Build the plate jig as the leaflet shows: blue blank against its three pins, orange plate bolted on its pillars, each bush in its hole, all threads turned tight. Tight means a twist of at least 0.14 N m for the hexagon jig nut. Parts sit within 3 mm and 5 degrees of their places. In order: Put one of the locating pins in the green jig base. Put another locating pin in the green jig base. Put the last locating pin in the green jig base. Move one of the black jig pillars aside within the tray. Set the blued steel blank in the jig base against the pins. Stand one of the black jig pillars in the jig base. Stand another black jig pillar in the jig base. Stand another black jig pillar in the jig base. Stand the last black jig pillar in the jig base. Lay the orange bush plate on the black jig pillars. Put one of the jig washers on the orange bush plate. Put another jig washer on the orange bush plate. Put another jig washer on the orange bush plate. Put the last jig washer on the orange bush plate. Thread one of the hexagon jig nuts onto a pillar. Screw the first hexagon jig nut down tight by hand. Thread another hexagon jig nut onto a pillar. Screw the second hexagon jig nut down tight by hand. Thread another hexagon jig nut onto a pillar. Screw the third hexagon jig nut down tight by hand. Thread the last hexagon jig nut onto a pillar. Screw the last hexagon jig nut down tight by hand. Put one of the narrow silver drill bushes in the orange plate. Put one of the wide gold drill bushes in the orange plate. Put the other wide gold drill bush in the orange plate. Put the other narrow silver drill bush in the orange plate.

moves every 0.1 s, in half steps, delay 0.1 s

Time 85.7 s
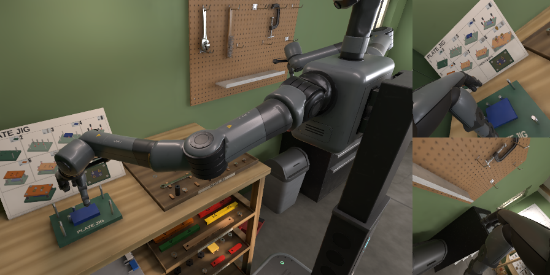C529 R617593603529593521527470592096t517487622i529606623m506607625r482607621e683538543 L395641413497600498572500431096t517513622i529394623m506394625r487460566e498578377

L524496511t500483501i499511501m500512500
L545498518t500486500i499512501m500513500
L563500528t500490500i499510500m500512500
L579502533500494500500t500489500i499511500m500512500
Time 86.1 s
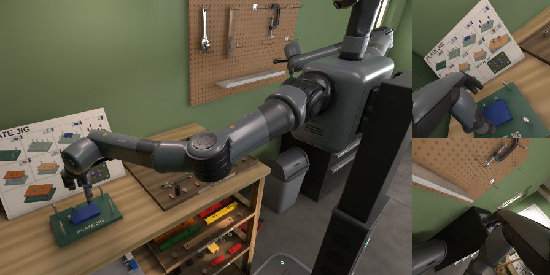C529 R617593603529593521527470592096t517487622i529606623m506607625r482607621e683538543 L400641416497600498572500431075t517497624i528405625m506406624r487460566e501576371

L590506541500488500500t500486500i499511500m500512500
L597510546501484498500t500487500i499510500m500512500
L599510547501482498500t500491500i499511500m500511500
L597508546501482498500t500499500i499511500m500505500
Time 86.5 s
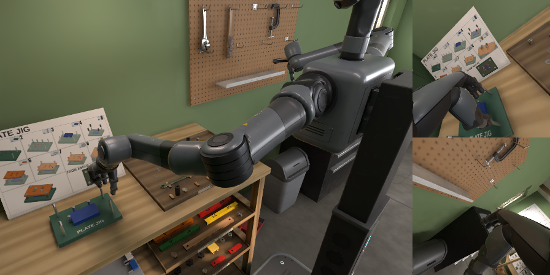C529 R617593603529593521527470592096t517487622i529606623m506607625r482607621e683538543 L418642424497600497577501437046t517482624i527418625m506422625r487460566e509569360

L596508543501482498500t500498500i499506500m500503500
L596508543501482498500t500499500m500502500
L595506542501482498500t500492499i500503499m500505499r500500498
L595506542501482498500t500499500i500502500m500501500r500500501
